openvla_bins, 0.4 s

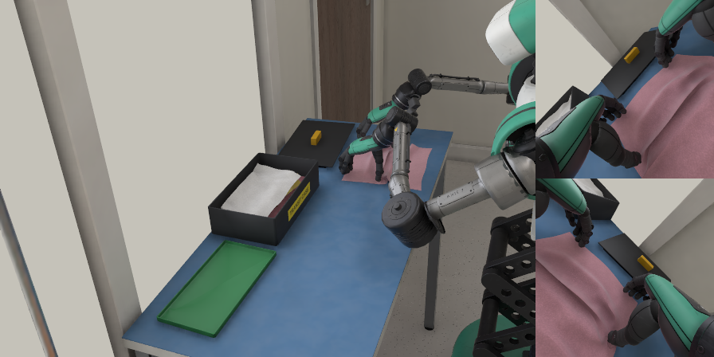R 333 -106 1832, 2 87 49, -99 -5 14, 76, tips 15 0 124, 21 91 125, 4 91 125, -12 92 122, -27 90 109. L 266 -18 1688, 2 85 52, 80 30 -52, 76, tips 15 -1 124, 21 -91 125, 4 -91 126, -13 -92 122, -27 -89 109. Base. Camera 849, -8 -87 -49

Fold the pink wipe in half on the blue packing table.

128 124 125 128 130 128 125 127 142 128 128 119 128 128 120 128 128 116 128 128 122 127 128 123 125 128 128 128 124 127 114 128 128 136 128 128 136 127 128 137 128 128 135 128 128 128 128
